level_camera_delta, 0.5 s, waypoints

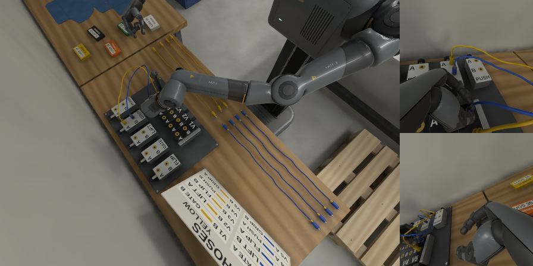R -301 602 693, 38 48 -79, -92 23 -31, 11, tips 16 27 123, 25 65 125, 6 44 75, -13 40 67. L -242 684 393, -20 75 63, 77 -28 57, 4, tips 15 -31 124, 24 -58 125, 6 -45 63, -14 -43 56. Base. Camera 754, -4 94 34, 100 5 0

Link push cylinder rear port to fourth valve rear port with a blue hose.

R500501500500500500499t499500500i500500499m500500500r500500500 L500500500500500500507t501504500i500493500m500501511r500502508 B500500500
